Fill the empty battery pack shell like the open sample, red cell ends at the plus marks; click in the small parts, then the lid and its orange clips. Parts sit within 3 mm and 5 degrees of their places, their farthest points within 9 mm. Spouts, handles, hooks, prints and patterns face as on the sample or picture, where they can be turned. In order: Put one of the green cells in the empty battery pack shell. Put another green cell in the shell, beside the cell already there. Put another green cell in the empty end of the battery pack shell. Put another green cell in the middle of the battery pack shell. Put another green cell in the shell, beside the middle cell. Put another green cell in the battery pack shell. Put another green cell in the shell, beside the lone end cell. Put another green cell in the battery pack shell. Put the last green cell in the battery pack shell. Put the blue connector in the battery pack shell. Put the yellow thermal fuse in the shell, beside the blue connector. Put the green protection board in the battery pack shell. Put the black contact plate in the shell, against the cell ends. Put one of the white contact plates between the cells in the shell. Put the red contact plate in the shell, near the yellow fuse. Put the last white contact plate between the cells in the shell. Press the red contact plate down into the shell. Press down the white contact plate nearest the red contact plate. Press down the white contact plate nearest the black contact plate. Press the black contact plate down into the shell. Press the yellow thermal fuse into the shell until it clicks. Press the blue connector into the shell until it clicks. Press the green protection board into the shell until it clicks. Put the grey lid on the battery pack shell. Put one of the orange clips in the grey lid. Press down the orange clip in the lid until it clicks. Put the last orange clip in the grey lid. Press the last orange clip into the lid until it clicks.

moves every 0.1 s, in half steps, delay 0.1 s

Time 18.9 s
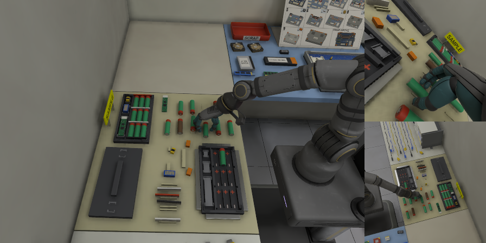C549 R530687401500600500400500505030t512518605i520561605m506561605e617599375

hold
Rt500507500i500495500m500494500
hold
Rt500507500i500494500m500494500
Rt500506500i500494500m500494500
Rt500506500i500494500m500494500
Rt500501500i500496500m500499500
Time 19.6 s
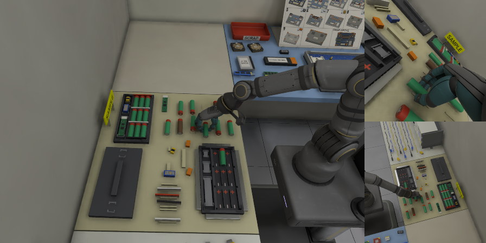C549 R530687401500600500400500505015t513526605i520553606m506553606e617599375

Rt501506498i499498499m499498498
Rt501510496i499497498m499496497
Rt501514495i499495498m499494497
Rt501512496
R498490501
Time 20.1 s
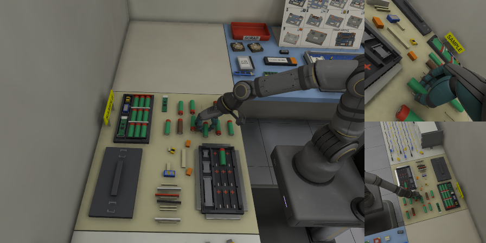C549 R530687401500600500400500505014t513527604i520553605m505553605e617599375

R498474501
R502452487
R508434466498498501500
R515436432
R525454395500496500500
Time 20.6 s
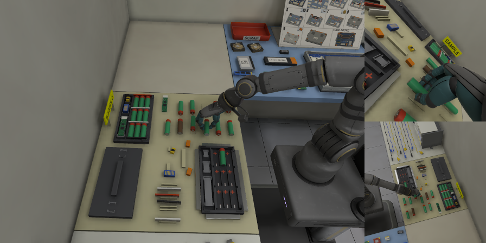C549 R530679397500600499400500504014t513527604i520553605m505553605e622599377

R532480372502494499500
R532496367502494499500
R527510390500494500500
R517524429
R509528463
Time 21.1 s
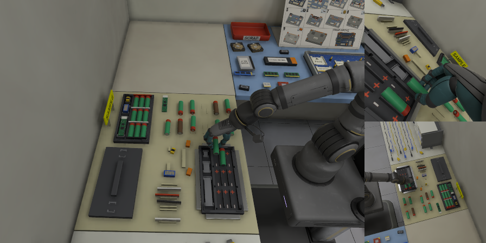C549 R536676374500600500400500501014t513527604i520553605m505553605e634599378

R502520487
hold
hold
hold
R501510502
R501518504
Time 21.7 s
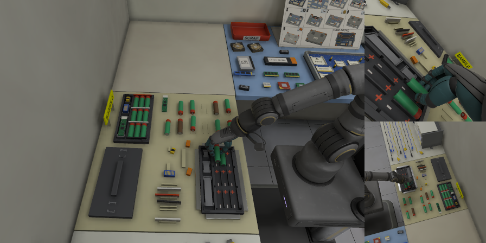C549 R537679371500600500400500500014t513527604i520553605m505553605e634599377

R503524503t500511497i499494498m500495498
R501524502
hold
hold
hold
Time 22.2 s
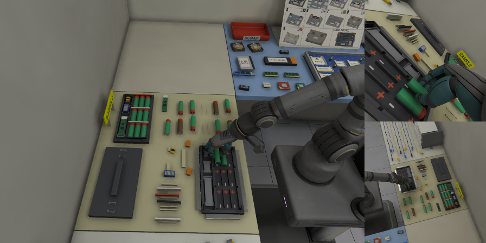C549 R537683371500600500400500500013t512527604i520553605m505554605e632599377

R501502502
hold
hold
hold
hold
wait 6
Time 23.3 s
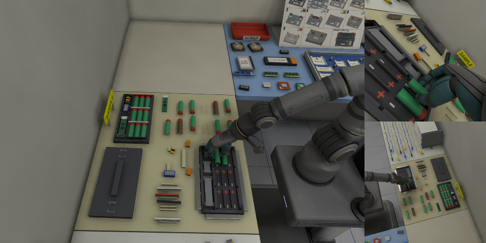C549 R537683371500600500400500500014t512527604i520553605m505554605e632599377

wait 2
Rt501508498m500495499
Rt500503499i500498499m500498499
Rt500499500i500501500m500501500
Rt500499500
Rt500498500i500502500m500502500
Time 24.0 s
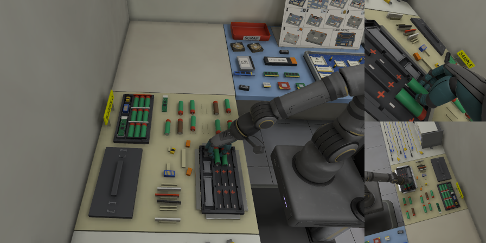C549 R537683371500600500400500500016t512526604i520554605m505555605e632599377

Rt500497500i500502500m500502500
Rt500495500i500503500m500503500
hold
Rt500495500i500501500m500500499
Rm500499500
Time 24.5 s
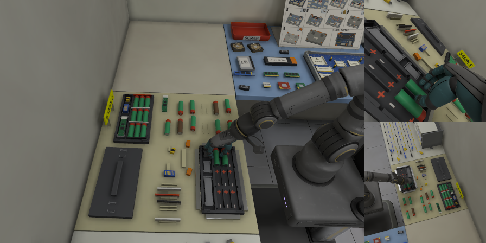C549 R537683371500600500400500500021t512524604i520558605m505558606e632599377

Rt500495501
R500486500
R499472503t500494501
R490456522
R478450549
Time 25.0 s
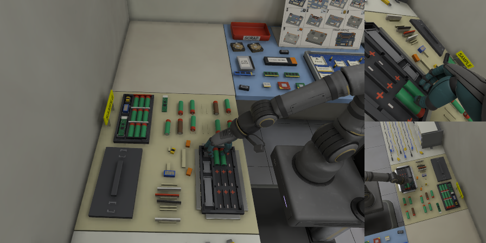C549 R537680372500600500400500500025t512520604i520558605m505557606e633599377

R460460585500502500500t500501500
R448478612500504500500
R439492629500506500500t501502500
R437500636500506500500
R441504629
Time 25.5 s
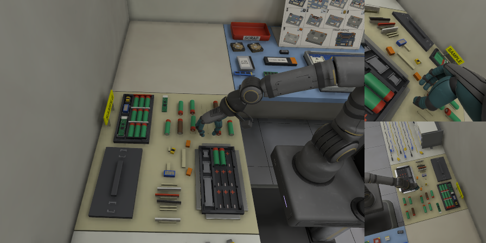C549 R529675390501600499400501503024t512521604i520558605m505557606e627599378

R447510614503504501500
R463520580
R479530545
R493526517
R497516505
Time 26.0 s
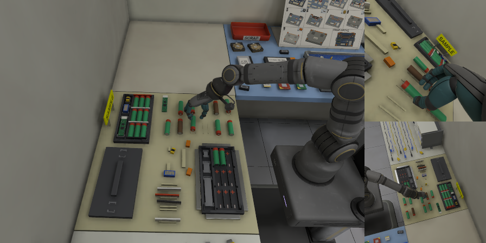C549 R520679408500600500400500505024t513521604i520558605m505557606e609601374

hold
hold
hold
hold
hold
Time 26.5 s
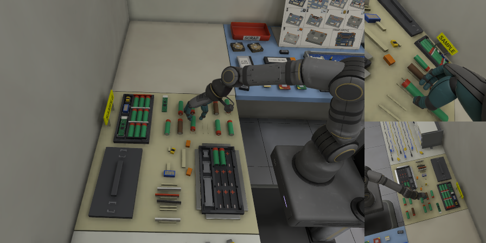C549 R520680408500600500400500505024t513521604i520558605m505557606e608602374

hold
hold
hold
hold
hold
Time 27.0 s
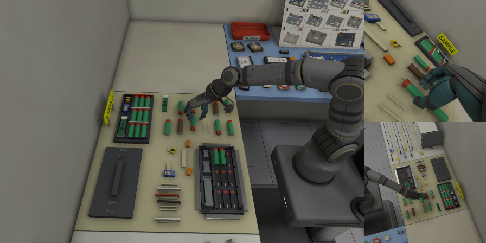C549 R520680408500600500400500505024t513521604i520558605m505557606e608602374

R491514499t500498500i500502500m500503500
R485526494t500497500i500503500
R484536495m500503500
R491536497
R496526501
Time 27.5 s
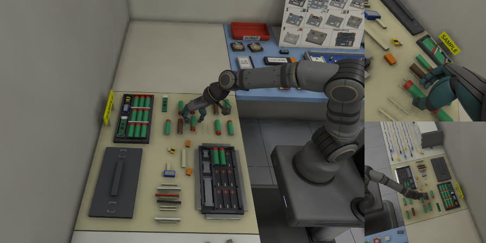C549 R518684408500600500400500505029t513518604i520560605m505560606e605602373

R500514500
hold
hold
hold
R498500501
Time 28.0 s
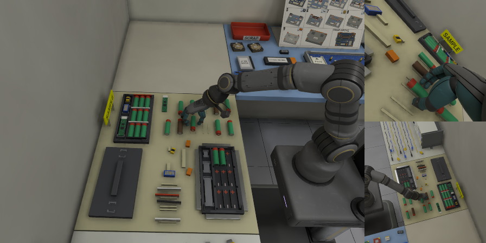C549 R518686408500600500400500505030t513518604i520561605m505561606e603603373

hold
hold
hold
hold
Rt500506500i500495500m500494500
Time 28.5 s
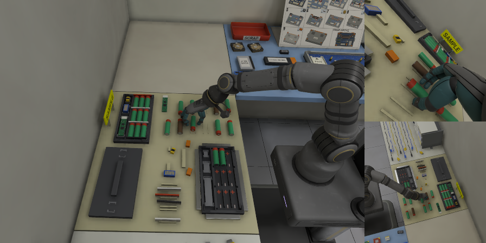C549 R518686408500600500400500505030t513518604i520561605m505561606e603603373

hold
Ri500494500m500494500
Rt500505500i500494500m500494500
Rt500504500i500494500m500494500
Rt500504500i500494500m500494500
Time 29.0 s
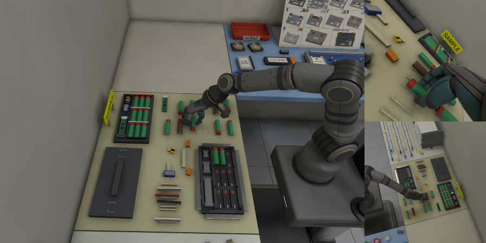C549 R518686408500600500400500505016t513524605i521553606m506552606e603603373

Rt500502499i499498499m500498498
Rt501507498i499497499m500497498
Rt501511497i499496498m499495497
Rt501512496
R500490500i499494498m499493497
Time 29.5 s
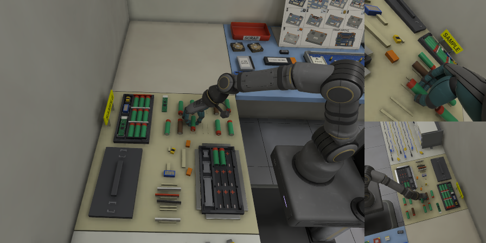C549 R518686408500600500400500505014t513525604i520552605m505552606e603603373

R501476502t501511497
R503452495500492500500
R507432483500478500500
R515434461500454500500
R525454441500426500500
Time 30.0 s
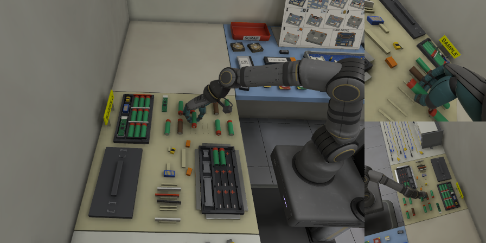C549 R519677405500600500400500494014t513525604i520552605m505551605e608602374

R530478425500406500500
R533492415498394501500
R535498413498390501500
R535500413498390501500
R535500413498390501500e465512488
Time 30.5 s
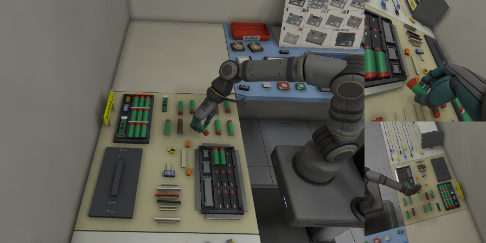C549 R526675389500600501428500431014t513525604i520552605m505551605e608602375

R535500413497390499500
R536500410497390499500
R536500410499390498500
R536500412500390500500
R536500412500390500500
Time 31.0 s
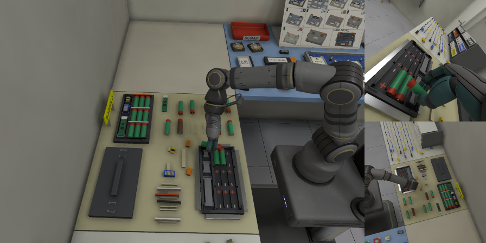C549 R532675373500600500489500401014t513525604i520552605m505551605e602604373

R535500413497390499500
R535500413497390499500
R535500413499390498500
R537500414500392500500
R537498414500392500500t500512497m500495498
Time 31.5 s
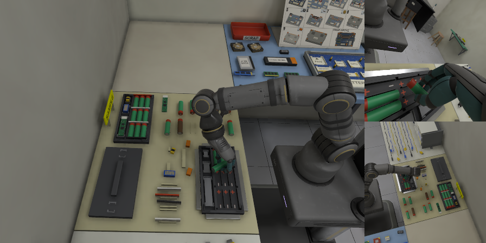C549 R539675354500600500563500422014t513525604i520552605m505551605e596607368

R535498415500392500500
R534500417499396498500e490516451
R529506423499404498500
R524514439499426498500
R515526463500452500500
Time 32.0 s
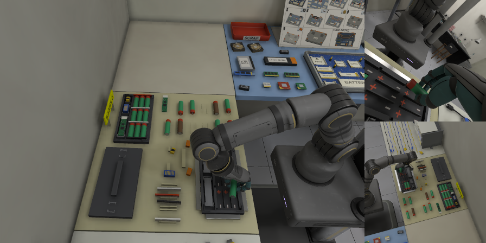C549 R546675337500600500599500484014t512525605i520552605m505552605e593610359

R507528483
R503520495
hold
hold
hold
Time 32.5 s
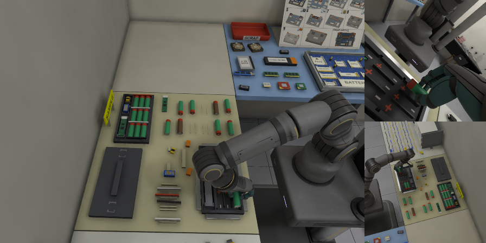C549 R548679334500600500600500499014t512525605i520552605m505552605e593611355

hold
hold
hold
hold
hold
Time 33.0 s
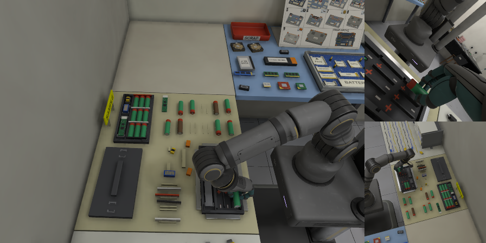C549 R548679334500600500600500499014t512525605i520552605m505552605e593611356

hold
R501508502500502500500
R503518503500504500500
R503524503
R501522504
